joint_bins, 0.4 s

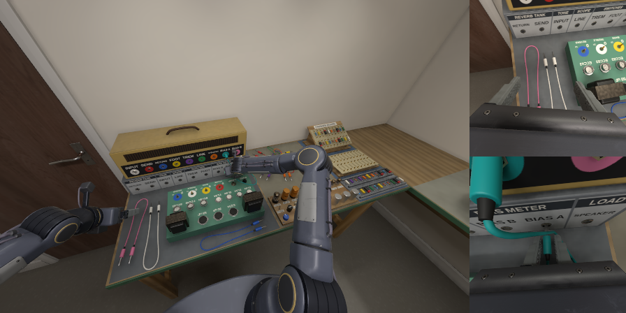R joints 22 58 35 87 -101 36 68, 667 -185 48, 60 1 -80, 1 -100 0, 22. L joints 92 32 98 123 -68 40 24, 449 288 204, 58 -15 -80, -23 -97 1, 95. Torso joints 524. Base. Head -16 41. Camera 53 -22 726, 72 -21 -66, -28 -96 0

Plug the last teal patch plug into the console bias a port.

128 128 131 123 149 134 107 52 128 128 128 128 128 128 128 220 128 128 128 128 128 128
